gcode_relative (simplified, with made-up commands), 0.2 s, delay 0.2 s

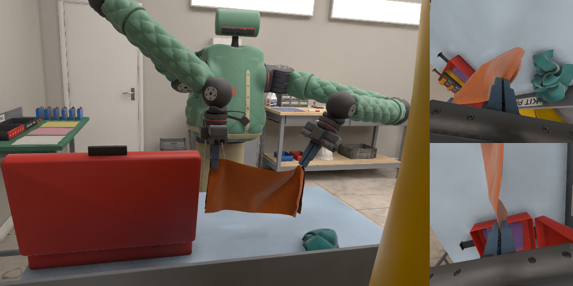R 740 -240 231, 1 0 -100, 100 -1 1, 3. L 744 49 229, 0 -50 -87, 80 52 -31, 2. Base. Camera 1623 -450 504, -95 23 -22, 22 97 4

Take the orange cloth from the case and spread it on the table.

T1 G91 G1 X4.6 Y-0.5 Z-14.4 A-0.1 B0.1 C0.0 S0.0
T2 G91 G1 X3.7 Y-0.3 Z-13.8 A0.2 B1.0 C1.8 S5.5
